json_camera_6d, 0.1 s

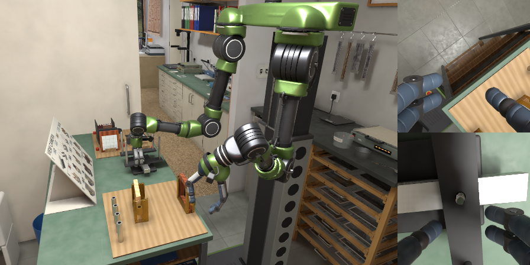R -307 144 1393, -3 94 35, 40 33 -85, 45, tips 0 -32 145, 12 31 146, -12 30 146. L 12 205 814, -28 92 27, -92 -33 19, 46, tips 0 32 145, 12 -31 147, -12 -31 147. Base. Camera 1605, 4 -93 -38
{"right": {"position": [-0.307, 0.144, 1.393], "rotation": [0.915, -0.114, 0.387, 0.402, 0.334, -0.853], "gripper": 0.045, "thumb": [0.000, -0.032, 0.145], "index": [0.012, 0.031, 0.146], "middle": [-0.012, 0.030, 0.146]}, "left": {"position": [0.012, 0.205, 0.814], "rotation": [-0.268, 0.193, -0.944, -0.923, -0.333, 0.194], "gripper": 0.046, "thumb": [0.000, 0.032, 0.145], "index": [0.012, -0.031, 0.147], "middle": [-0.012, -0.031, 0.147]}, "base": [0.000, 0.000, 0.000]}

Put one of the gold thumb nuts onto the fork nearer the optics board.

{"right": {"position": [-0.307, 0.139, 1.392], "rotation": [0.915, -0.114, 0.387, 0.402, 0.333, -0.853], "gripper": 0.046, "thumb": [0.000, -0.032, 0.145], "index": [0.012, 0.031, 0.146], "middle": [-0.012, 0.030, 0.146]}, "left": {"position": [0.012, 0.205, 0.814], "rotation": [-0.268, 0.193, -0.944, -0.923, -0.333, 0.194], "gripper": 0.046, "thumb": [0.000, 0.032, 0.145], "index": [0.012, -0.031, 0.147], "middle": [-0.012, -0.031, 0.147]}, "base": [0.000, 0.000, 0.000]}
